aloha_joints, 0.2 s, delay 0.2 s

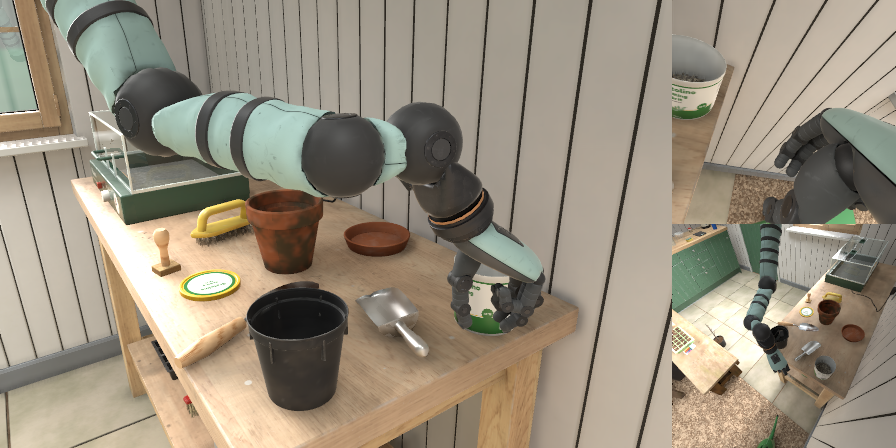R joints -22 33 60 -55 -60 12, 481 354 139, -9 -6 -99, 39 91 -9, 31, tips 15 24 124, 23 70 124, 5 70 125, -11 40 65, -27 37 59. Torso joints 581. Base. Camera 817 -63 453, -79 50 -36, 55 84 -3
[-0.380, 0.581, 1.055, -0.963, -1.050, 0.218, 0.32, 0.015, 0.024, 0.124, 0.023, 0.070, 0.124, 0.005, 0.070, 0.125, -0.011, 0.040, 0.065, -0.027, 0.037, 0.059, 0.581, 0.000, 0.000, 0.000]

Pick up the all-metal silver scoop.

[-0.374, 0.737, 0.574, -1.091, -0.864, 0.192, 0.36, 0.015, 0.022, 0.125, 0.023, 0.072, 0.124, 0.005, 0.072, 0.125, -0.011, 0.040, 0.066, -0.027, 0.038, 0.060, 0.581, 0.000, 0.000, 0.000]
